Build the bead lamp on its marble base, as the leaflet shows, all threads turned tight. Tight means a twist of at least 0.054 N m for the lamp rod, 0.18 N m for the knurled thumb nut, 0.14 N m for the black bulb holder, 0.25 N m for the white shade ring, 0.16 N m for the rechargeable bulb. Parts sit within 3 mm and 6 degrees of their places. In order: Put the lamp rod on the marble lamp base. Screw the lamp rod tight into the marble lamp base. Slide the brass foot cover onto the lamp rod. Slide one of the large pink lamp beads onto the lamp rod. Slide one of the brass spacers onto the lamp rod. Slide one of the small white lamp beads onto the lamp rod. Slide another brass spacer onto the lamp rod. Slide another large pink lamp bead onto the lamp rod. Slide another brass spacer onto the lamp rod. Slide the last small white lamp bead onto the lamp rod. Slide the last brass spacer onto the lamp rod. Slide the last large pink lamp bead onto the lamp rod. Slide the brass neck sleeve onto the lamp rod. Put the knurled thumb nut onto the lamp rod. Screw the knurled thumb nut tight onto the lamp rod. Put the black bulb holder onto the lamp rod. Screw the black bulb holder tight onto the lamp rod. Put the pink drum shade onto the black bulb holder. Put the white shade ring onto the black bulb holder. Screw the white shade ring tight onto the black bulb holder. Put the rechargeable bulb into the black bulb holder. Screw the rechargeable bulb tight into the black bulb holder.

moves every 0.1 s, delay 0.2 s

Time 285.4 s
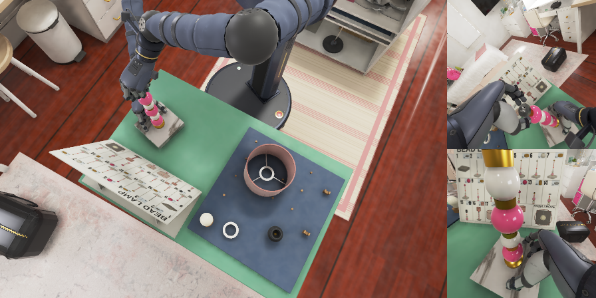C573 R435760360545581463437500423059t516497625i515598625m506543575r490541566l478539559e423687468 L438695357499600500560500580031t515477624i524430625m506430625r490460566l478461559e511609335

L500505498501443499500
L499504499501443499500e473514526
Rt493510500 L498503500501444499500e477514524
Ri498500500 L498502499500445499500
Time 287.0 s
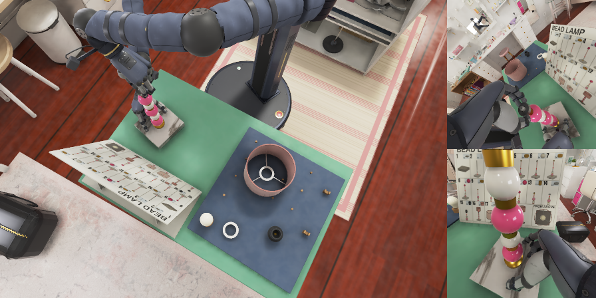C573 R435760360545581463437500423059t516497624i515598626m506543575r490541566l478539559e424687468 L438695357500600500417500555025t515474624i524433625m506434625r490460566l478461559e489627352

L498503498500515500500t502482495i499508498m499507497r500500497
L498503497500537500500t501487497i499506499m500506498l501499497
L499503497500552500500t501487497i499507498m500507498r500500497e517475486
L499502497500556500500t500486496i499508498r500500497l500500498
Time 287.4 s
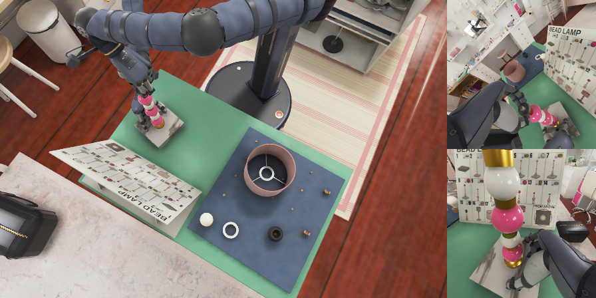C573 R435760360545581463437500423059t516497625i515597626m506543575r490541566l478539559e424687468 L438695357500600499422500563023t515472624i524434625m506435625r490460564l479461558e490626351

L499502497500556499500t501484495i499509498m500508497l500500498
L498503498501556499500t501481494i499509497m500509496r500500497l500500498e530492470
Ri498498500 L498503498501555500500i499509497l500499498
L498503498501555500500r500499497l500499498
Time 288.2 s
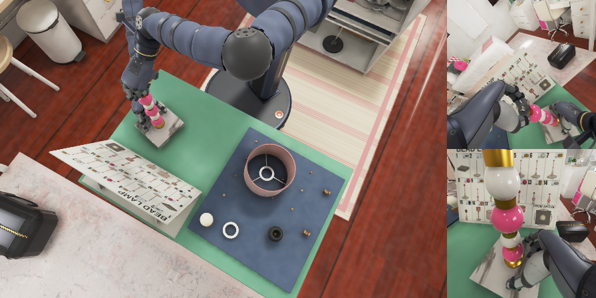C573 R435760360545581463437500423059t516497625i515598625m506543575r490541566l478539559e423687468 L438695357500600500567500575022t516472624i524435625m506435625r490459558l478459552e514617330

L499503499501543500500e525501488
L498503499501538500500t500481494r499499499
Rt492512501 L498502499501533500500
L498502499501531500500
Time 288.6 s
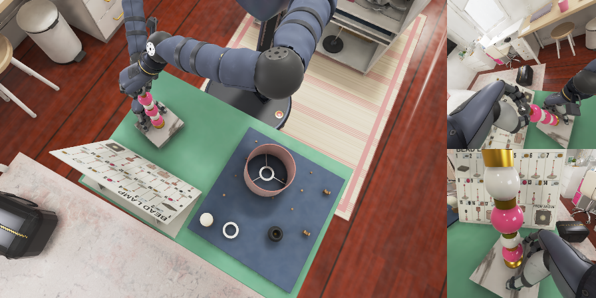C573 R435760360545581463436500423059t516496625i515597625m506543575r490541566l478539559e424687468 L439695357501600499600499505022t515471624i524434625m507435625r490458557l478458551e528618321

Rt492511500 L498502499500531501500e506526491
L498502499500533501500e505544489
L498502499500535500500e499547493
Ri498499500 L499502499501537499500
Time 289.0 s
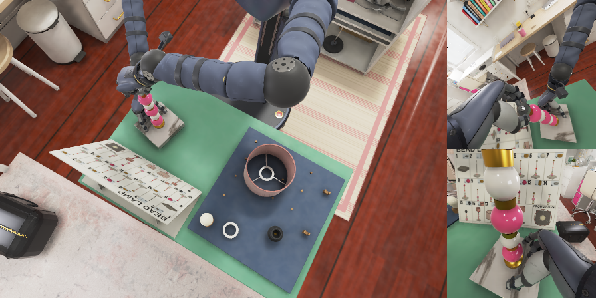C573 R435760360545581463436500423059t516496625i515597625m506543575r490541566l478539559e424687468 L438695357500600500594500465022t515472624i524435625m507435625r490458556l478458551e530624319

L498503499500543499500
L498503499500549500500
L499503499500553500500e459513520
Rt491511501 L499503499500556500500
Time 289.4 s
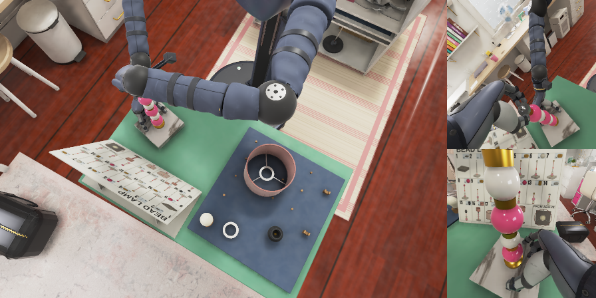C573 R435760360545581463436500423059t516496624i515597625m506543575r490541566l478539559e424687468 L438695357501600500561499421022t515472624i524435625m507435625r490458556l478458551e526641319

L498503499500557500500e451499533
L499503499500557499500
L499502499499557499500
L499502499499556499500e461491541
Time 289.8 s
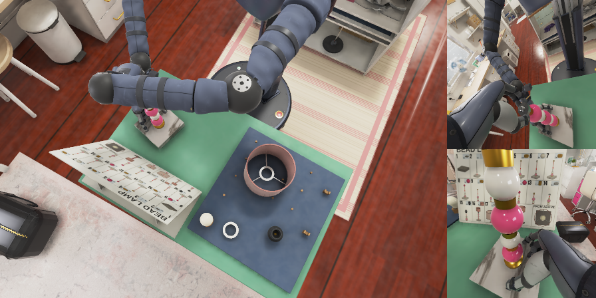C573 R435760360545581463436500423059t516496624i515597625m506543575r490541566l478539559e424687468 L438695357499600500486500401022t515472624i524435625m507435625r490458556l478458551e508645329

Re505507502 L499502499498555499500e468482538
L499502499498552499500e477475533
L499502498498537499500e486477522
L499502497499517499500
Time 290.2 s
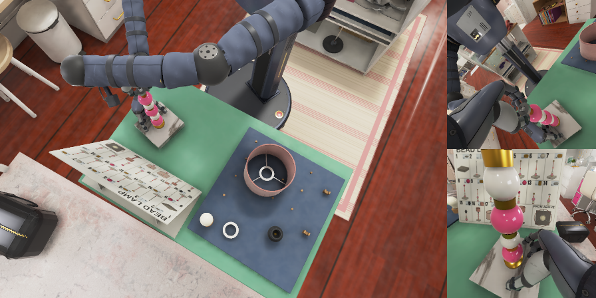C573 R435760360545581463436500423059t516496625i515597625m506543575r490541566l478539559e424687468 L438695357499600501418500443022t515472624i524435625m507436625r490458556l478458551e492642345

Rt491511500
hold
Lt501482495i499508498m499507497r500499500
Rt491511500 L499502498t500492498i499503499m500503499
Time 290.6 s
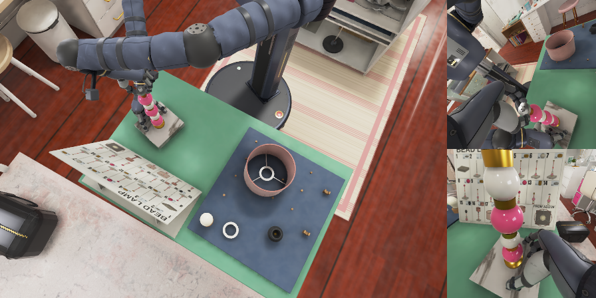C573 R435760360545581463436500423059t516496625i515597625m506543575r490541566l478539559e424687468 L438695357500600501404501473022t515472624i524435625m507436625r490458556l478458551e488637351

L499502498498499500500t500501500i500499500m500499500r500501500
Lt500502500i500498500m501498500r500501500
L499502497499498500500t500502500i500497500m500497500
L499503497499482500500
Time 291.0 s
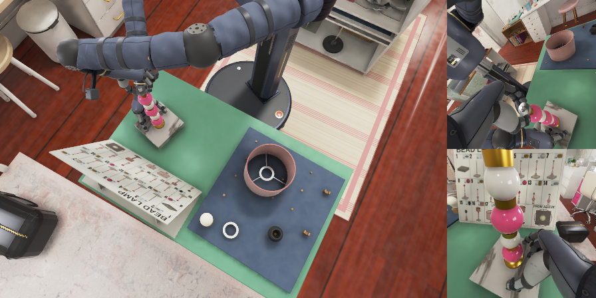C573 R435760360545581463436500423060t516496624i515597625m506543575r490541566l478539559e424687468 L438695358500600501404500472025t516474624i524434625m507435625r490458556l478458551e488637351

Rt491512501 L498503497500461500500t500501500i500499500
L499503496500448500500i500501500e523500470
Rt491512501 L500503496500444500500i500501500e531495462
Rt491513501 L499502497500443500500m500499500r500501502l500501501e539493459
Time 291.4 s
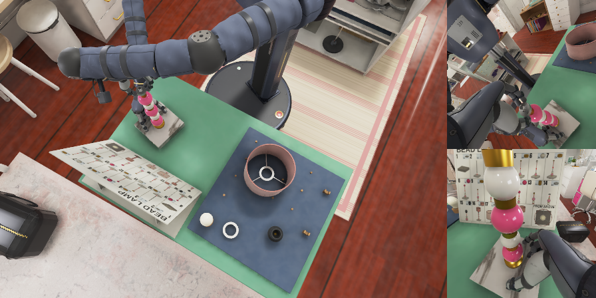C573 R435760360545581463436500423059t516496624i515598625m506543575r490541566l478539559e424687468 L438695358500600500421500439029t516476624i524431625m507432625r490458556l478458551e491638347

Ri498499501 L499502498501443500500t499500500i500499500m500498500r500502503l501503503
L499501498501443500500r500501506l501502505e549489462
L499501497500443501500l500500504
L499502498500444501500i500499500l500500503e545478476
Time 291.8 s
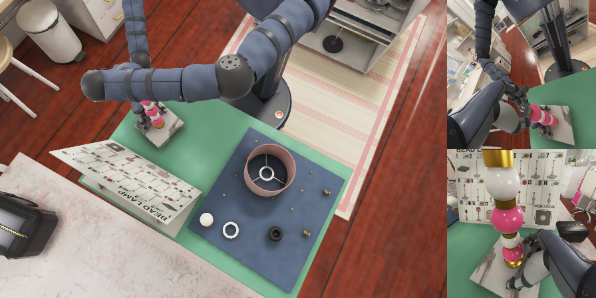C573 R435760360545581463436500423059t516497625i515597626m506543575r490541566l478539559e424687468 L438695357501600500491500400030t515476624i524432625m506431625r490460558l478460553e506637331

Rt491512500i498500499 L499503498501445501500r500500502l500500502
L499502498501449501500r500500502e528462495
Rt491511500 L499502499501455501500r500500502l500500502
L498503499500460500500r500500502e498440522
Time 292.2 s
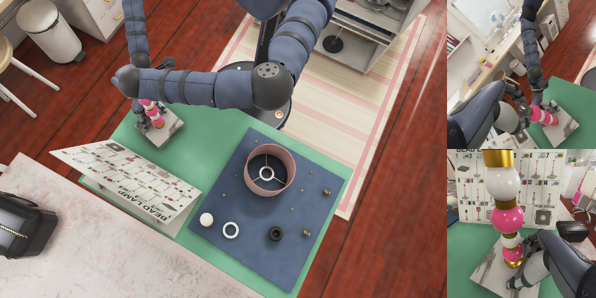C573 R435759360545581463436500423059t516497625i515597626m506543575r490541566l478539559e423687468 L438695357501600500567499425030t515476624i524431625m506430625r490460563l478460557e524628321

L498503499500469500500r500500502
L498502498500479500500l501500501
Ri499499499 L499503498500484500500e488466529
L500503497500486500500e492477521
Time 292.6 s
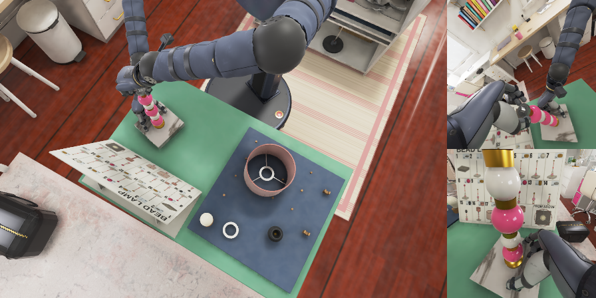C573 R435760360545581463436500423059t516497624i515598625m506543575r490541566l478539559e424687468 L438695358500600500596500471030t515476624i524431625m507430625r490460566l478460558e523603331

Rt491512501 L500502498500487500500l500501501e497488511
L499502498500486500500e499493506
Ri498498501 L498503499500486499500
L498503499500486500500e501502498
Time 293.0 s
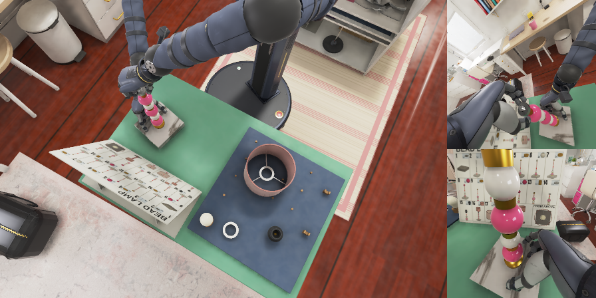C573 R435760360545581463436501423059t516497625i515598624m506543575r490541566l478539559e424687468 L439695357500600500599500488030t515476624i524431625m507430625r490460566l479461559e520597337

L498503500501479500500e504514487
Rt491511500i499498500 L499503498501465500500
L498502497500455500500e489516496
Rt491511500i499498500 L497502499500449500500e479522500
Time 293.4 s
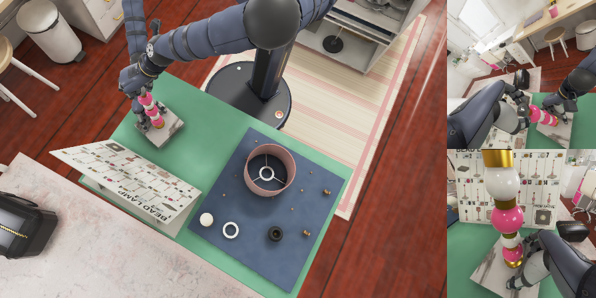C573 R435760360545581463436501423059t516497625i515598625m506543575r490541566l478539559e424687468 L439695357500600501597500525030t515476624i524431625m506430625r490460566l478461560e520600334

L498503499500445500500
L498503498500444499500e465516518
Rt491511500 L498503500500444499500e466532512
Ri498497501 L499504499500444499500e468540510
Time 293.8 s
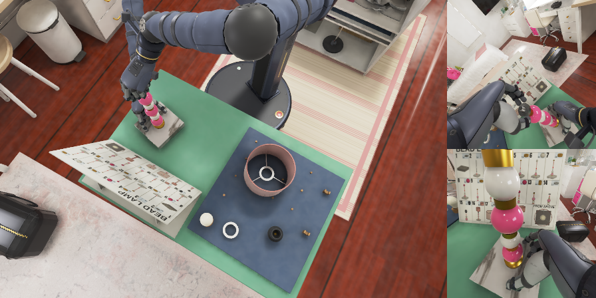C573 R435760360545581463436500423059t516496624i515598625m506543575r490541566l478539559e424687468 L438695357499600500559501580030t515476624i524431625m506430625r490460566l478461560e513607336

L500505498500443499500e469530518
L499504499501443499500e471516526
L498503500501444499500e475515525
Rt492512501 L498503500501444499500
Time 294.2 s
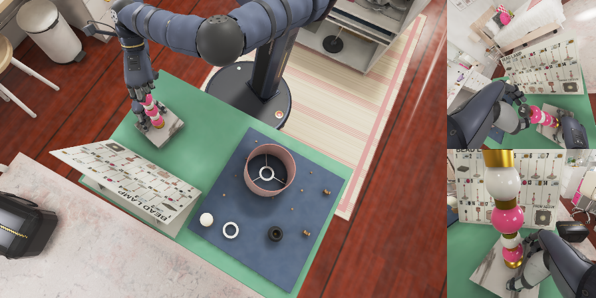C573 R435760360545581463436500423059t515496624i515597626m506543575r490541566l478539559e424687468 L438695357499600499480500598031t515476624i524431625m506430625r490460566l478461560e499620341

L499503499501449499500e484513518
Rt492513501i499497500 L499503498500469499500
hold
Ri499498500
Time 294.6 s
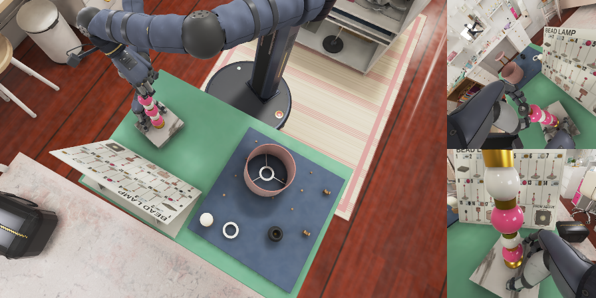C573 R435760360545581463436500423059t516496624i515597626m506543575r490541566l478539559e424687468 L438695357500600500418500557031t515476624i524431625m506430625r490460566l478461560e490627350

hold
Lt500495500i500504500m500504500
hold
L498502498501501500500t500495500m500504500
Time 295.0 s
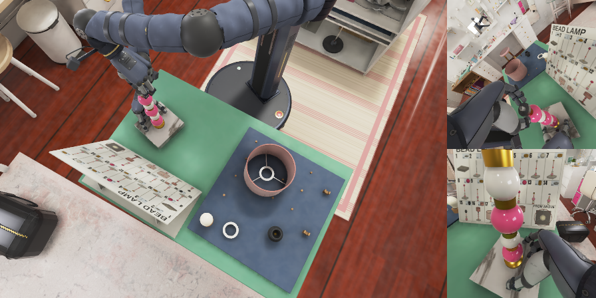C573 R435760360545581463436500423059t516496624i515597625m506543575r490541566l478539559e424687468 L438695357500600499416500555030t515476624i524431625m506430625r490460566l478461560e489627352

Lt500501500i499499501m500504501
Rt491513501 L499503498500501500500t501494499i499502500m500502500
L499503498500501500500t501486497i499506499m500505498r500500497l501499498
L498503498500506500500t502481494i499508497m499507496
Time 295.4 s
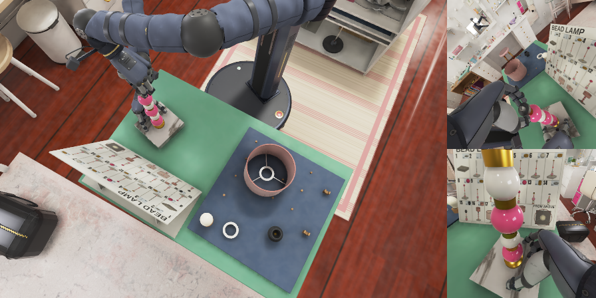C573 R435760360545581463436500423059t516497624i515598625m506543575r490541566l478539559e424687468 L438695357500600500417500555026t515474625i524433626m507434626r490460566l478461560e489627351

L498503498500526500500t501485496i499506498m499505497r500500497l501499497
Ri498497501 L499502498500546500500t501485496i499508498m500507498r500500497e514479488
Rt491512500 L499502497500554500500l500500498
L499502497500556500500t501483495i499510498m500508497r500500497l500500498e523477480
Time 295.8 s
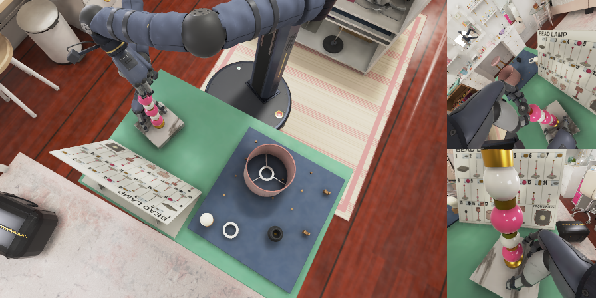C573 R435760360545581463436500423059t516497625i515598625m506543575r490541566l478539559e424687468 L438695357500600500434500575023t515471624i523433625m506434625r490460563l479460557e491626350

L498502498500556500500t501481494m500509496r500500497l500500498
Rt491511500 L498503498500556499500t501479493i499510497l500499498e532494469
L498503498500555499500m500509497r500499497l500499498
L498502498501555500500l500499498
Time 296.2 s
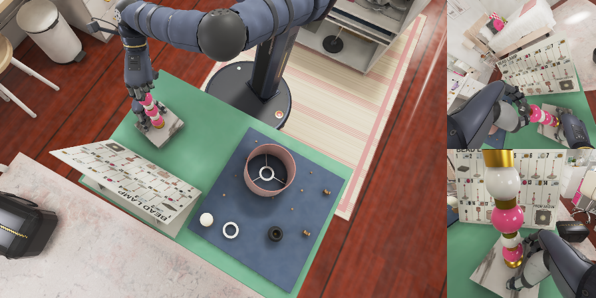C573 R435760360545581463436500423059t516497624i515597626m506543575r490541566l478539559e424687468 L438695357500600500511500599022t515472624i524434625m506435625r490460560l479460554e500617342

Ri499497500 L498502498501556500500r500499498l500499498e543499470
L498503498501555500500
L498503499500550500500e535502480
Rt491513501 L498503499501546500500r500499499l500500499
